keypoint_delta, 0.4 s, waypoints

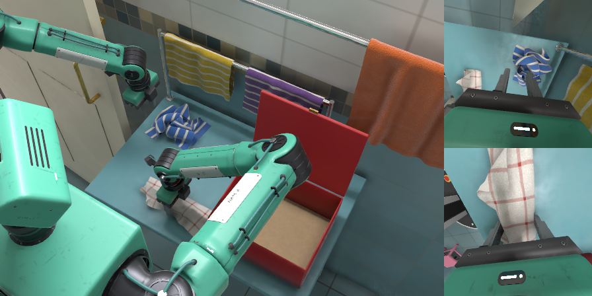R -154 1313 717, 0 100 -1, 52 1 86, 68. L -245 1171 971, 5 100 8, 53 -9 84, 36. Base. Camera 1328, -1 82 57, 100 1 0

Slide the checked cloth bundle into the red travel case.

R500499500504501504499500496 L500500500500500500500500500 B500500500
